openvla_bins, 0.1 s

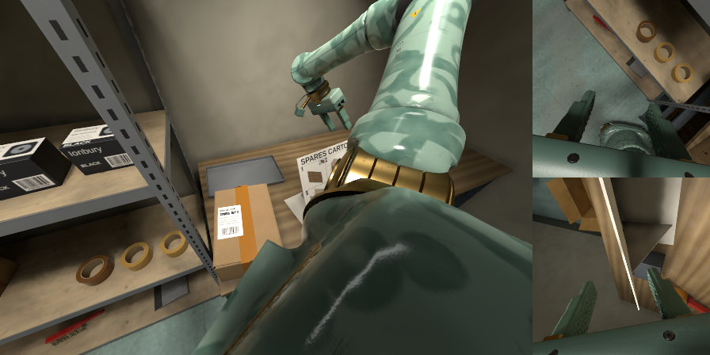R 248 -175 605, 63 65 43, -41 -19 89, 60. L -453 207 122, -36 48 80, 53 -60 60, 60. Base. Head -58 45. Camera 624, 0 -71 -71

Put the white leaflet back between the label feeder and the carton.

125 121 121 128 128 128 140 128 128 128 128 128 128 139 128 128 128 128 128
